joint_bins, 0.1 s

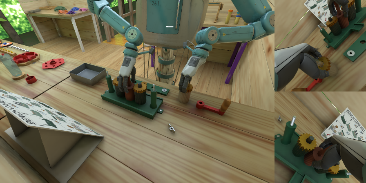R joints 80 8 -113 84 37 -65 100, 504 2 95, 0 0 -100, 100 0 0, 46, tips 15 16 125, 22 78 125, 4 76 126. L joints 8 49 -36 125 15 -67 47, 382 232 88, 0 0 -100, -99 11 0, 48, tips 15 -13 124, 21 -76 125, 4 -76 125. Torso joints 396. Base. Camera 905 311 484, -64 -42 -64, -51 86 -7

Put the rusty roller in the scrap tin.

134 131 133 135 133 122 125 82 128 128 128 128 128 128 128 128 128 128 128 128 128 128 128 128 133 128 128 128 128 127 128 128 127 128 128 128 128 128
